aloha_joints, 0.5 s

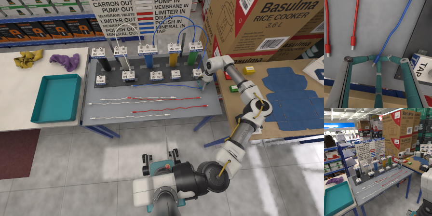R joints 98 56 -99 66 -87 81 -149, 646 -415 771, 0 0 -100, 93 -36 0, 8, tips 0 -14 199, 5 7 197, -6 7 197. Torso joints 240. Base. Camera 158 -18 1736, 35 -5 -93, -16 -99 0
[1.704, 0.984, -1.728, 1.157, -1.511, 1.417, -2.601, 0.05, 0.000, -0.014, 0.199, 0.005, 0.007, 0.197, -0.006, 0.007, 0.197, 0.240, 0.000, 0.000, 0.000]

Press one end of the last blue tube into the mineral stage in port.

[1.778, 0.800, -1.874, 1.104, -1.657, 1.553, -2.462, 0.04, 0.000, 0.006, 0.191, -0.007, -0.010, 0.190, 0.007, -0.009, 0.190, 0.239, 0.000, 0.000, 0.000]
